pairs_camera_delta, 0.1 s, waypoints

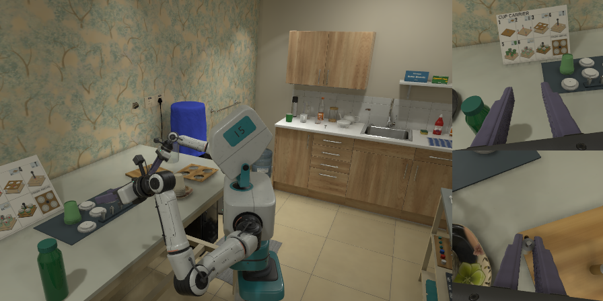R -447 138 1919, -53 85 5, -42 -31 85, 17. L -402 154 1081, -83 24 50, 42 -30 85, 42. Base. Camera 1920, 2 -94 -34

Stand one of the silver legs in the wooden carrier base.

R: position x=-15 y=+10 z=-7 rotation rx=+0.2 ry=+0.1 rz=+0.1 grip=-16 | L: position x=-1 y=+1 z=+1 rotation rx=+0.0 ry=+0.2 rz=+0.0 | base forward=+0 left=+0 turn_left=+0.0
